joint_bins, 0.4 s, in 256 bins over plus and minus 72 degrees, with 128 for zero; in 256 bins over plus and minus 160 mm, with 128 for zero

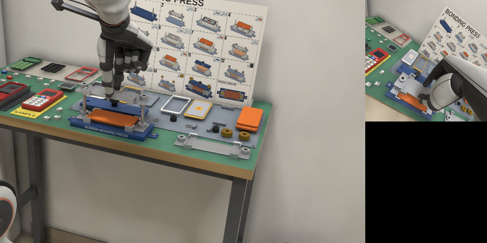R joints 8 -13 116 1 48 -30, 553 -7 112, -1 6 -100, 100 5 -1, 13, tips 21 43 177, 22 89 178, 10 64 89, -14 60 79, -31 59 72. Torso joints 309. Base. Camera -388 -464 523, 87 25 -43, 32 -94 9

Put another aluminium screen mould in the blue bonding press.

128 128 129 129 127 128 0 128 128 128 128 128 128 128 128 128 128 128 128 128 128 128 128 128 128 128
